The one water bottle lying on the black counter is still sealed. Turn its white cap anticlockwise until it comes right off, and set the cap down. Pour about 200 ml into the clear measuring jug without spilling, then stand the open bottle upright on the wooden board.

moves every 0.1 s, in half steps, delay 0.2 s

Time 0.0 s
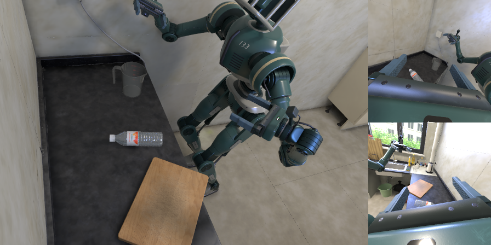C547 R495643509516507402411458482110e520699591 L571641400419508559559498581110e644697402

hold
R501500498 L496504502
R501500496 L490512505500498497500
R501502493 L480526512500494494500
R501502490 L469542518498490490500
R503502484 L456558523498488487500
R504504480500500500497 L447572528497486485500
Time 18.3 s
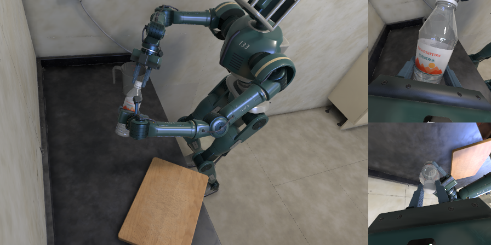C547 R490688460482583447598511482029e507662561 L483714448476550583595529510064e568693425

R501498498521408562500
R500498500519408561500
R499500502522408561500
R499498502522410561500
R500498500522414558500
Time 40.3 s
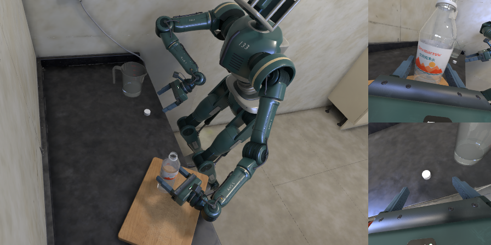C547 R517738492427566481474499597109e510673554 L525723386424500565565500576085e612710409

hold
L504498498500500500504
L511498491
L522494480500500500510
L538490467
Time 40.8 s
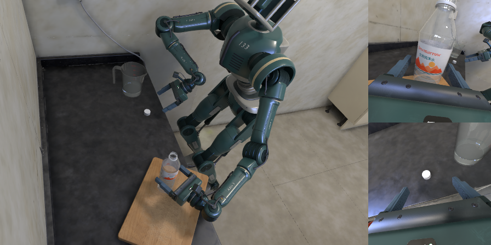C547 R517738492427566481474499597109e510673554 L526723386424500565565500576090e613709408

L552484457497500497511
L561480450492502491500
L561478452487502484500
L551476465481502479500
L542478475478502476500
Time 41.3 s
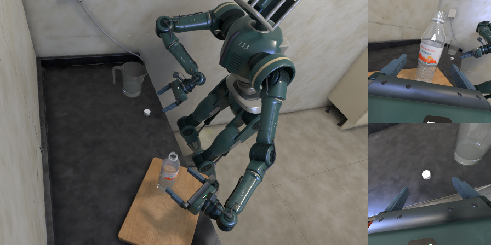C547 R517738492427566481474499597109e510673554 L538719375424506565565500576110e617705404

L537480479477502475500
L534482479478502476500
L530482481481502479500
L523486485486502483500
L516492490491502489500
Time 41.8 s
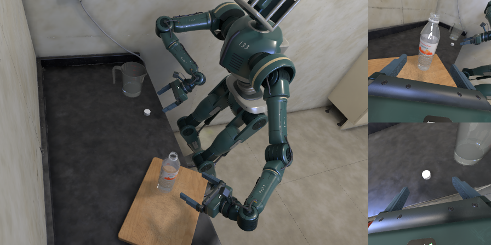C547 R517738492427566481474499597109e510673554 L550712368431537562567500575110e629693397

L510496495494502495500
hold
hold
hold
hold
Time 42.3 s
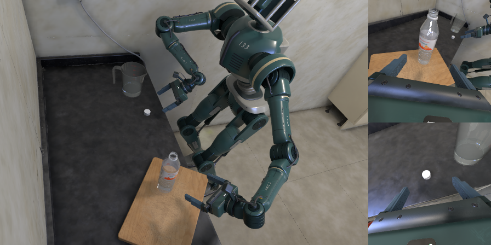C547 R517738492427566481474499597109e510673554 L552711367434544561568500574110e630690396

hold
hold
hold
hold
hold
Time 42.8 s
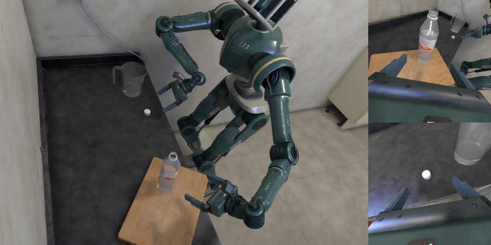C547 R517738492427566481474499597109e510673554 L552711367434544561568500574110e630690396

hold
hold
hold
hold
hold
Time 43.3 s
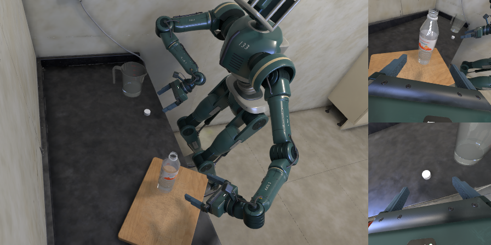C547 R517738492427566481474499597109e510673554 L552711367434544561568500574110e630690396

hold
hold
hold
hold
hold
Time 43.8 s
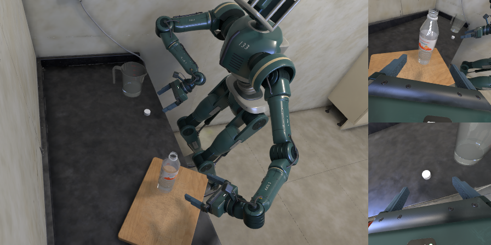C547 R517738492427566481474499597109e510673554 L552711367434544561568500574110e630690396

done
